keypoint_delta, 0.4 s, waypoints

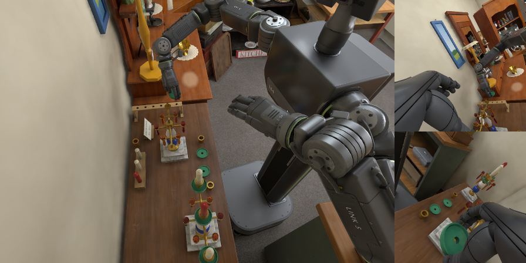R -102 700 712, 0 100 0, 34 0 -94, 50, tips 13 9 105, 20 72 106, 6 72 106, -8 35 47, -18 35 43. L 129 389 317, -12 88 46, 67 42 -62, 81, tips 13 10 103, 18 -89 104, 3 -90 105, -11 -90 102, -24 -88 86. Base. Camera 951, 0 81 58, 100 0 0

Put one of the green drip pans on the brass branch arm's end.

R438488451509501486492500512t501512499i500493500m500494499r500499501l500500500 L500500500 B500500500
